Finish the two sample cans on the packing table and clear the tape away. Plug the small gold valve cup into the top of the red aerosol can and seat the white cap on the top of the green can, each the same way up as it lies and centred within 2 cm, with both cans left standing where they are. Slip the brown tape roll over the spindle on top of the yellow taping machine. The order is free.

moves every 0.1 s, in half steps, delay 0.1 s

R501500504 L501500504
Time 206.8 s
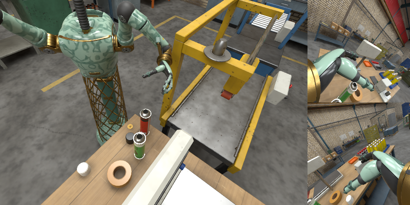C551 R365601319592533477477496403080t513490603i518589604m503590605e363566388 L508601347432518429428497569081t513510603i518411604m503411605e479562403

L501500502499500498500
L500502492498500492500
L496508476494500485500
L493514458491502475500e503512481
L489518441489500468500e507516478
L483524428486498462500e503522470
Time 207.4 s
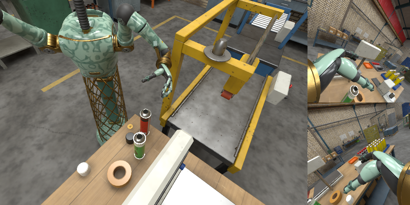C551 R365601319592533477477496403080t513490603i518589604m503590605e363566388 L506603340434524429429511569081t513510603i518411604m503411605e479565399

L476532417483496459500e501528465
L466538412485492460500e500534463
L458548410488486464500e498536461
L450558412493482467500e498540459
L442568420502480475500e498544459
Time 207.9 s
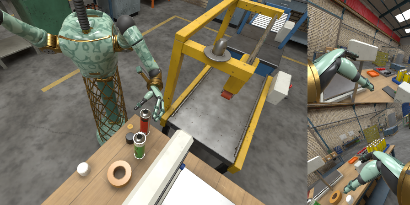C551 R365601319592533477477496403080t513490603i518589604m503590605e363566388 L499612318448535422434541562081t513510603i518411604m503410605e479571392

L432578431512478482500e496546462
L424588446522480490500e497548466
L413594461531486500500e496548470
L405592477537494507500e497548472
L397586492540500512500e498544476
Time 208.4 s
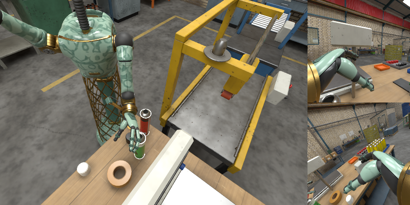C551 R365601319592533477477496403080t513490603i518589604m503590605e363566388 L477638299468554422429541558081t513510603i518411604m503410605e477585382

L395574503540506516500e499542480
L399558510536512519500e496536485
L408542514530516519500e496532486
R503498503 L422526517523516517500e497528488
L441516513516512514500e496522493
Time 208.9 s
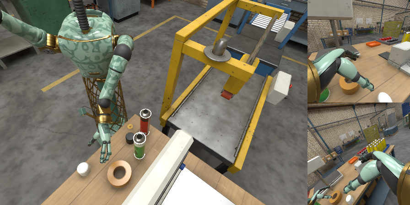C551 R365601319592533477477496403080t513490603i518589604m503590605e363566388 L449655301454571447431509572081t513510603i518411604m503410605e476592378

L465508509509508512500e497516495
L486502508e497510497
hold
hold
hold
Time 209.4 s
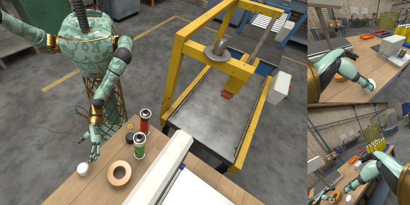C551 R365601319592533477477496403080t513490603i518589604m503590605e363566388 L442656303447571454434500575081t513510603i518411604m503410605e476594377

hold
hold
hold
L504500507
L504500509
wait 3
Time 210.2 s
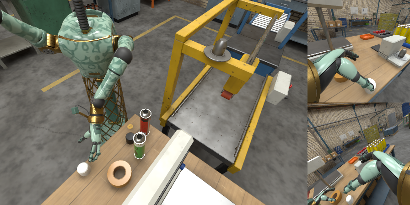C551 R365601319592533477477496403080t513490603i518589604m503590605e363566388 L442656303447571453434500575081t513510603i518411604m503410605e477593378

R503502503 L503504503
R503514503e498520492 L503514503e497520497
R503530503e498536492 L503530505e498536499
R501542504e498546492 L502544506e497548497
R501548504e497548490 L501550504e495552495
R503546503e497548490 L503546503e495550497
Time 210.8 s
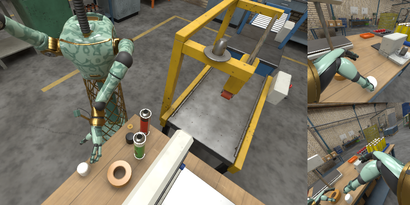C551 R365607319592533477477496403080t513490603i518589604m503590605e363572388 L442663303447571453434500575081t513510603i518411604m503410605e477600377

R503542503e498546492 L503542505e498548499
R503536505e498544494 L503536505e498544499
R503536505e498544494 L502536506e496542499
R503538503e500546492 L501538504e495544497
R501532504e500544494 L503532503e496540499
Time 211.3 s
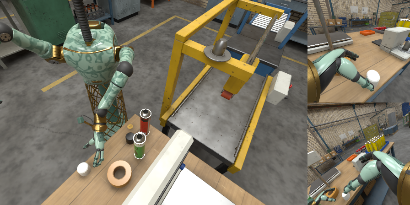C551 R365620319592533477477496403080t513490603i518589604m503590605e363585387 L442675303447571453434500575081t513510603i518411604m503410605e477613377

R501518504e501534498 L503518503e496526501
hold
hold
hold
R503500503
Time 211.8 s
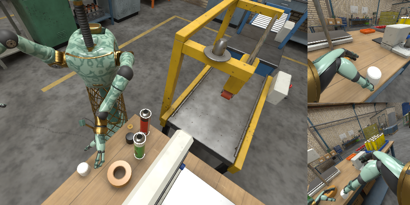C551 R365623319592533477477496403080t513490603i518589604m503590605e363589388 L442678303447571453434500575081t513510603i518411604m503410605e477616378

Lt500499500i500501500m500501500
L495512497t500491501i500509501m500509500
L485526490t500496501i500503501m500502500
L477536483t500484503i500510502m500507500
L475538482t500495500i500505500m500505500
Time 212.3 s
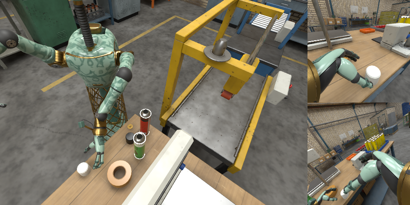C551 R365623319592533477477496403080t513490603i518589604m503590605e363589388 L440681302447571454434500575076t513505604i518417605m503416605e475619377

L477534483i500503500m500505500
L482530486i500500499m500503500
L485524491t500493500i500504500m500505500
L490518494t499500500i500499500m500501500
L496510499t500502500i500499500
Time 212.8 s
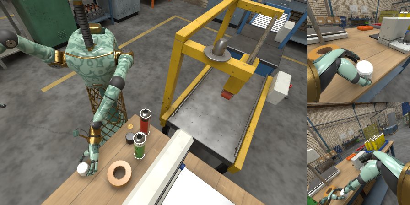C551 R365624319592533477477496403080t513490603i518589604m503590605e363588388 L433691296447571454434500575060t513496605i518423606m504423605e465632375

L499504504
hold
hold
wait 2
L504500509
L504498509
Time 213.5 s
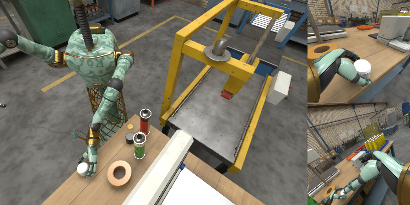C551 R365624319592533477477496403080t513490603i518589604m503590605e363589388 L433692295447571454434500575065t513499605i518422606m504422605e465633375

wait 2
Li500499500m500501500
Lt500496500i500503500m500505500
hold
Lt500496500m500505500
Lt500496500i500503500m500505500
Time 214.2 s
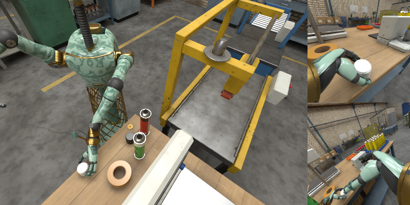C551 R365624319592533477477496403080t513490603i518589604m503590605e363589388 L433692296447571453434500575060t513497605i518424606m504425605e465632375

Lt500496500m500505500
Lt500496500i500503500m500505500
Lt500496500i500503500m500505500
Lt500496500i500503500m500505500
Lt500501500i500503500m500500499
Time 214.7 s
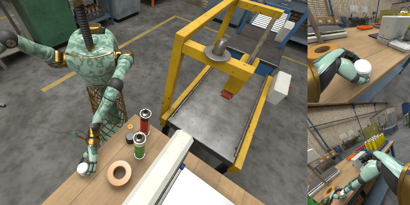C551 R365624319592533477477496403080t513490603i518589604m503590605e363589388 L433692296447571453434500575050t513492605i518428606m504432605e465632375

Li500504500m500499500
hold
Li500504500
Li500505500
Li500505500
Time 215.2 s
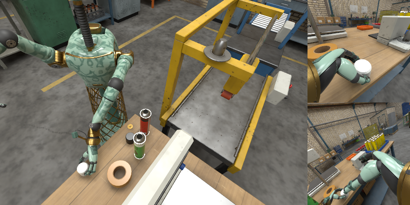C551 R365624319592533477477496403080t513490603i518589604m503590605e363589388 L433692296447571453434500575048t513493605i518434606m504431606e465632375

Li500501500
Lt500493499i500503499m500502499
Lt500487499i500506499m500504499
Lt501485499i500508498m500505499
L509488510i500509498
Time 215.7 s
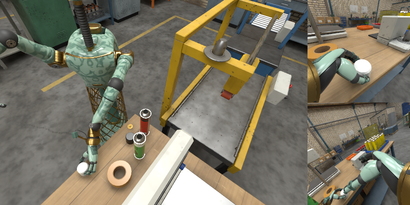C551 R365624319592533477477496403080t513490603i518589604m503590605e363589388 L433692296447571453434500575045t513491604i518435605m504433605e465632375

L518470514500496500500t501485498i500511498m500506499
L534454520500492500500
L550442524500488500500t501485499
L559432528500486500500
L563426529500486500500
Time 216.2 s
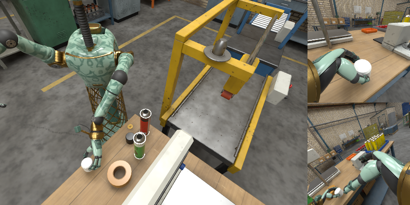C551 R365624319592533478478496403080t513490603i518589604m503590605e363588388 L443678299451571449428500570044t513492605i518436605m504434605e473617377

L563424527500484500500
L560422523500482500500
L558420522500480500500
L558418522500478500500
L558418522500476500500
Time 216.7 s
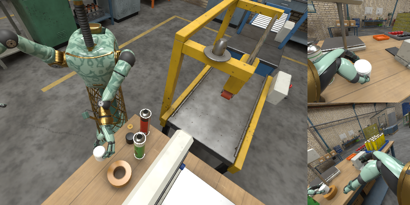C551 R365624319592533478478496403080t513490603i518589604m503590605e363589388 L459656304460570441417500556044t513492605i518436605m504434605e480599387

L558420524500476500500
L562426525500474500500
L569432527500474500500
L576442530500474500500
L581456532500474500500
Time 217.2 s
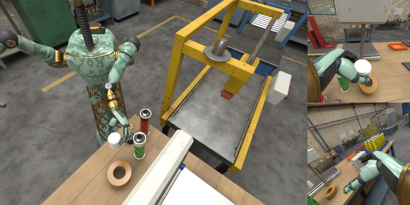C551 R365624319592533478478496403080t513490603i518589604m503590605e363589388 L478637310475571434406500535044t513492605i518436605m504434605e485590398

L577470533500478500500
L570484531500482500500
L558498524499488498500
L542510520499492498500
L526510514500494500500
